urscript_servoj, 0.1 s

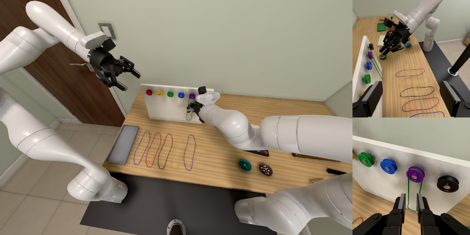R joints 36 2 -18 130 -78 -29 59, 451 -34 276, 80 31 -52, 37 -93 1, 18. L joints 115 -57 66 83 2 88 59, 389 232 431, -21 -83 -52, -97 24 2, 85. Camera 19 9 700, 62 8 -78, 12 -99 0
servoj([0.6308, 0.0435, -0.3223, 2.2631, -1.3652, -0.5111, 1.0364]) # right
rq_move(202) # right
servoj([2.0028, -0.9880, 1.1602, 1.4501, 0.0351, 1.5402, 1.0379]) # left
rq_move(0) # left

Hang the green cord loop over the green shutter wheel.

servoj([0.6766, 0.1192, -0.3537, 2.2292, -1.4032, -0.6320, 0.9899]) # right
servoj([2.0021, -0.9882, 1.1596, 1.4511, 0.0346, 1.5391, 1.0378]) # left
